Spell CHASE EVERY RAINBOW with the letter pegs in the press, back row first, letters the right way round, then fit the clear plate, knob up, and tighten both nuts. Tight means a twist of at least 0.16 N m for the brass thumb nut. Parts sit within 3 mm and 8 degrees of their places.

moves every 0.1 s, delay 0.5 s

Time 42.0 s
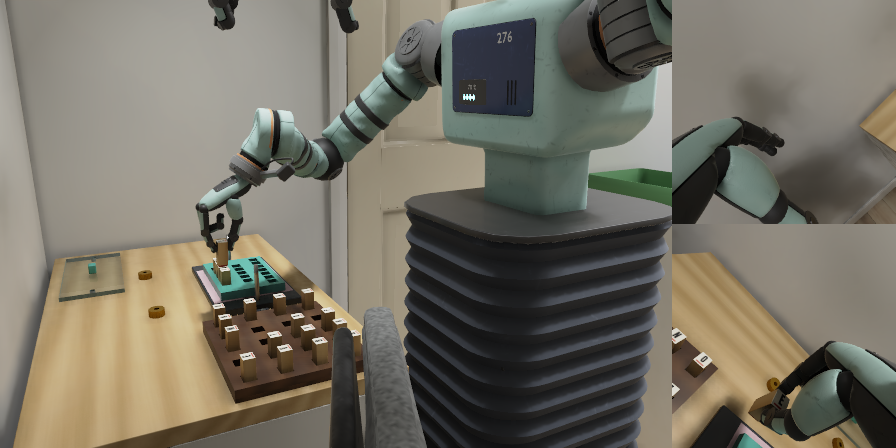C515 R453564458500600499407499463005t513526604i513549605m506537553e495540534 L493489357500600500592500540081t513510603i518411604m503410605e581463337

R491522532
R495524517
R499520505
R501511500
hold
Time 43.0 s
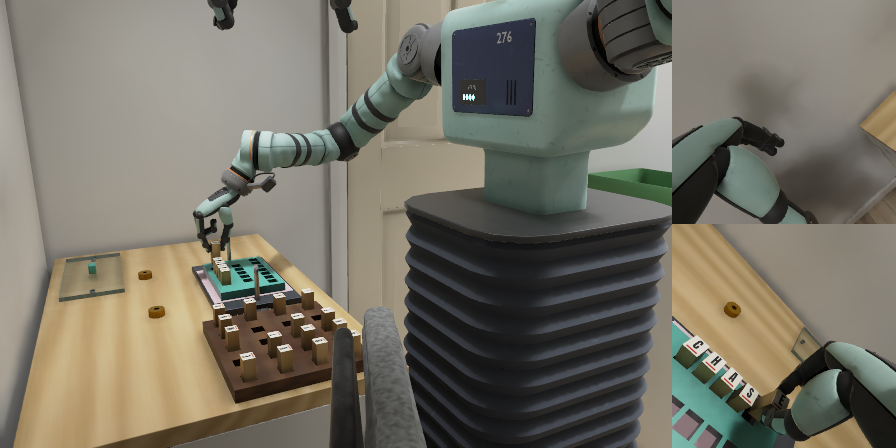C515 R442576491500600500407500463005t513526604i513549605m506538553e505533562 L493489357500600500592500540081t513510603i518411604m503410605e581463337

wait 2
R501502500
R500506501
R500508501
R501508501
R501508500
R501508500
hold
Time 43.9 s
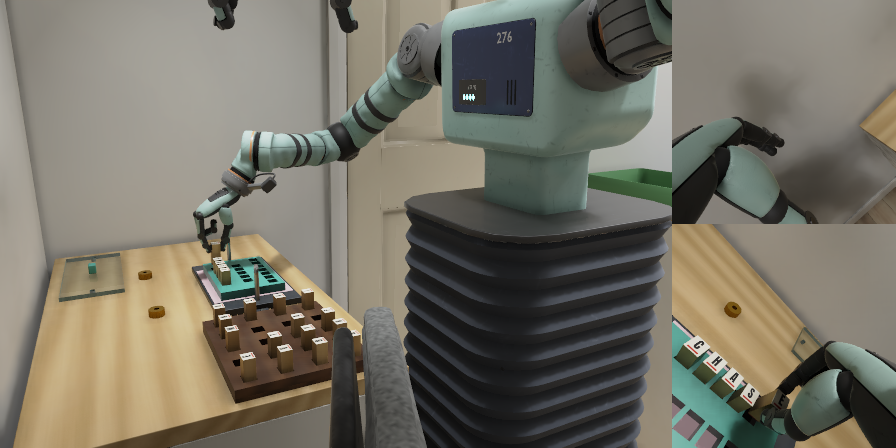C515 R442576491500600500407500463005t513526604i513549605m506538553e505534562 L493489357500600500592500540081t513510603i518411604m503410605e581463337

R501500500
hold
hold
Rt501510497i501491497
Rt500503499i500497499
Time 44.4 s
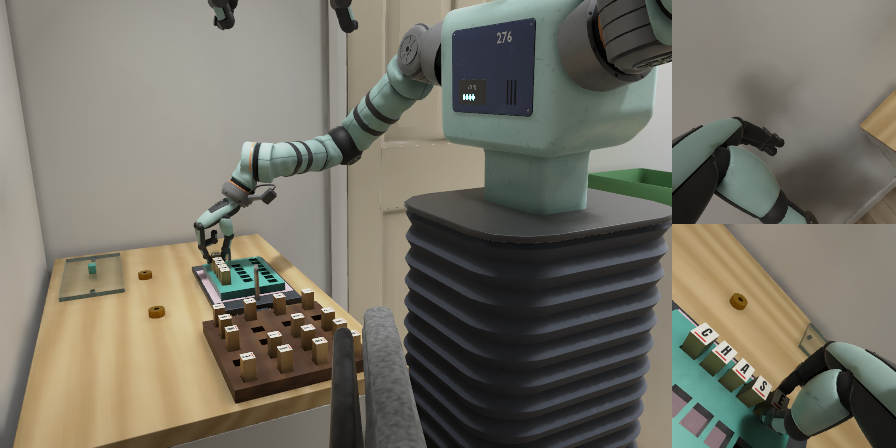C515 R442582491500600500407500463005t513526604i513549605m506538553e507536561 L493489357500600500592500540081t513510603i518411604m503410605e581463337

Rt500499500i500501500
Rt500499500i500501500
Rt500498500i500502500
Rt500498500i500502500
Rt500494500i499507500m500500501
Ri500507500m500499504
Rt501497500m500499503
Ri500503500m499499506
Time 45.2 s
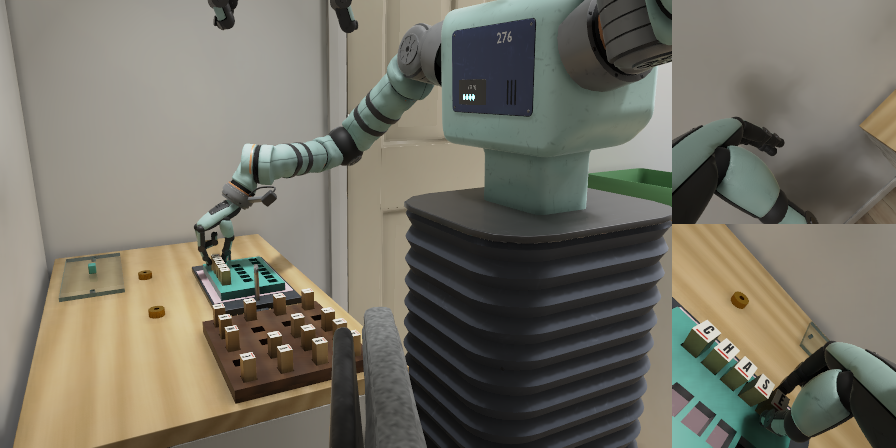C515 R442582491500600500407500463007t512524604i513551605m506538553e507536561 L493489357500600500592500540081t513510603i518411604m503410605e581463337

R501497500m499500505
R501487500m500500505
R502477498m500500502
R507473487m500500502
R514474474
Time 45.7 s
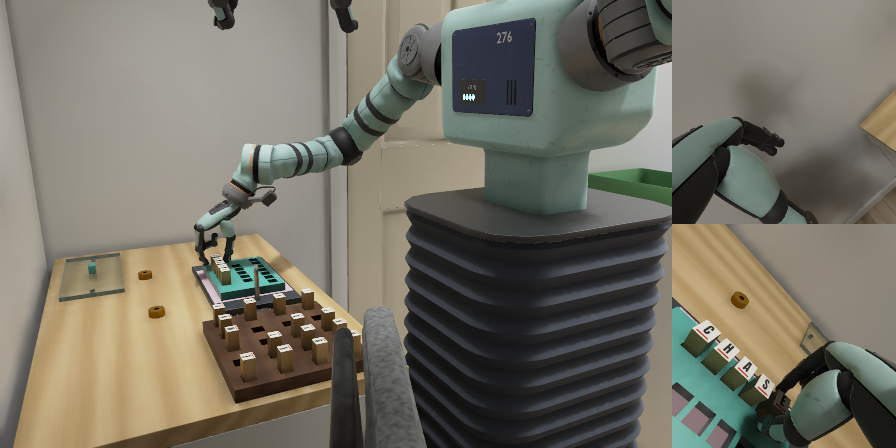C515 R442582491500600500407500463016t512519604i513558605m506537556e507536561 L493489357500600500592500540081t513510603i518411604m503410605e581463337

R519484463
R522494456
R523498453
R524499452
R524501454
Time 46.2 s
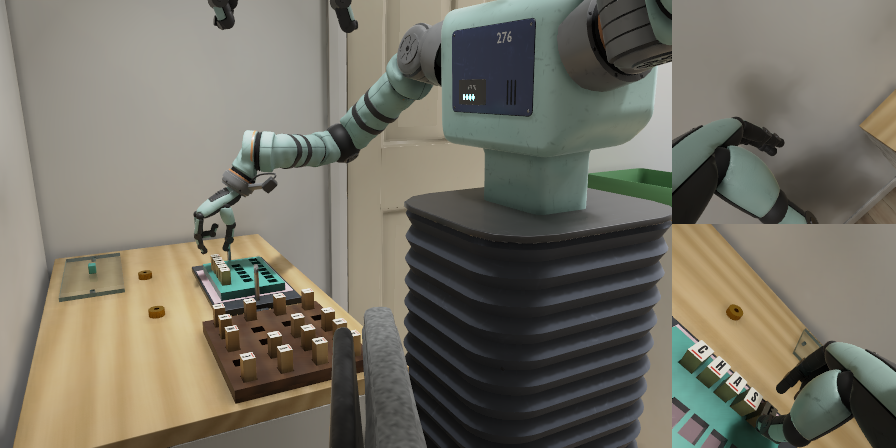C515 R443574488500600500407500463016t513519604i513560605m505536561e505534560 L493489357500600500592500540081t513510603i518411604m503410605e581463337

R524504455e499512459
R522509456
R520513461
R516513471
R510510481
